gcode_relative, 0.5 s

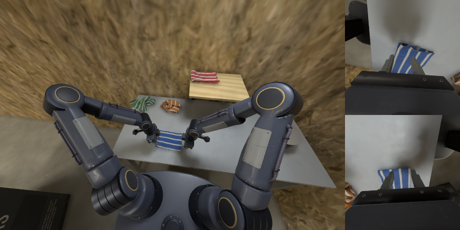R 367 -32 88, 5 13 -99, -100 4 -5, 47. L 370 164 78, 1 -19 -98, 98 18 -3, 46. Base. Head 8 52. Camera 47 11 791, 61 9 -79, 14 -99 0

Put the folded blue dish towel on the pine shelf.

T1 G91 G1 X-6.5 Y42.7 Z-13.7 A-0.6 B0.0 C0.0 S47.1
T2 G91 G1 X-4.7 Y-12.0 Z-4.3 A3.8 B-3.2 C-11.5 S46.3
